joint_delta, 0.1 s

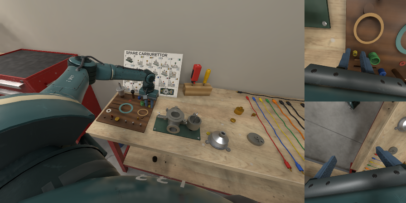R joints 125 71 -104 117 -71 103 -104, 362 -318 1101, -1 0 -100, 50 87 0, 110. L joints 84 56 -107 76 93 -67 34, 507 396 826, 1 -1 -100, -25 97 -1, 28. Torso joints 398. Base. Head 38 42. Camera 96 52 1333, 59 46 -66, 61 -79 0

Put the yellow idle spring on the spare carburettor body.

L501500500501500499500496 B500500500
